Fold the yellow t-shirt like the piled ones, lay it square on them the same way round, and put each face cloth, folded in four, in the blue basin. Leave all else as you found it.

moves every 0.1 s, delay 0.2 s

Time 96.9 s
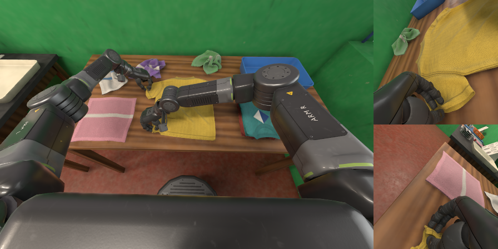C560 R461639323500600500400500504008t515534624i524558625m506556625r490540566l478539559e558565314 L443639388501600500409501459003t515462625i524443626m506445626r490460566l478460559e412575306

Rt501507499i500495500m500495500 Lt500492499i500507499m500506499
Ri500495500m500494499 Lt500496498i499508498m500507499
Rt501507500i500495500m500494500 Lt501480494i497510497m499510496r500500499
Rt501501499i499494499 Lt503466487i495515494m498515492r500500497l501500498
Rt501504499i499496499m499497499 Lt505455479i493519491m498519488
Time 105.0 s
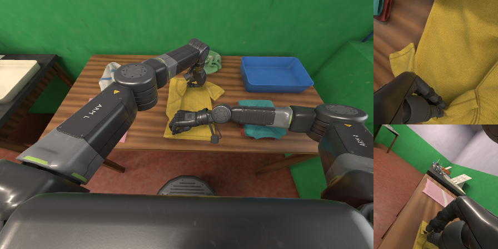C560 R487633316455589500411455504000t515539625i525550626m507550626r490543556l478542551e601581294 L504631387449575543424438518000t514460626i524452625m506448627r490457556l478458551e467564313

R499504499 L501504498503499497500
L501503498502499498500
R499500499 L500501498501500499500
hold
L499499499
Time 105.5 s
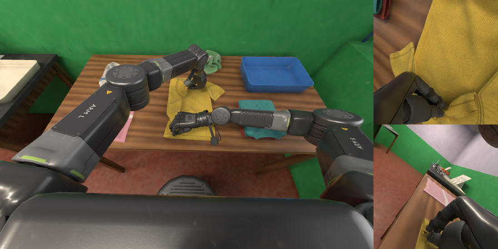C560 R487635316454589500411455504000t515539625i525550626m507550626r490543556l478542551e601583293 L506634387452575546421441513000t514460626i524452625m506448627r490457556l478458551e462566314

hold
hold
hold
Rt504534484i495485493m497485490r500500501l500500501 Lt505463483i495513494m498517490r500501501l500501501
Rt501514494i498500499m499500496r500500503l501498503 Lt503485494i498499499m499502496r500500503l500500503
Rt500492499i501514500m499514499r500498507l501498507 Lt502509498i500484501m500486499r500502508l501502506
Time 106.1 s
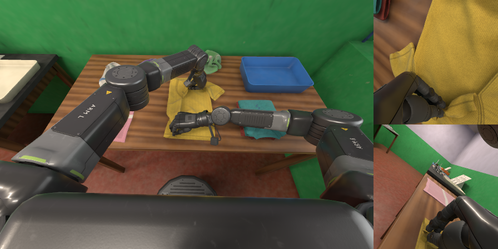C560 R487635316454589500411454504000t515539625i525550626m507550626r490543556l478542551e601583293 L506634387452575546421441514000t514460626i524452625m506448627r490457556l478458551e461566314

Rt500485499i504516499m500516500r500498508l500498504 Lt502513499i501481501m500484499r500502508l501502507
Rt499481500i502517499m499519500 Lt502521498i499482500m500483499r500502506
Rt499488500i501509499m500510500r500499503l500500502 Lt500514500i499490499m500492500r500501503l500501503
Rt500496500i500503500m500504500r500500502 Lt499506500i499497499m500498500
Ri500499500 Lr500500501
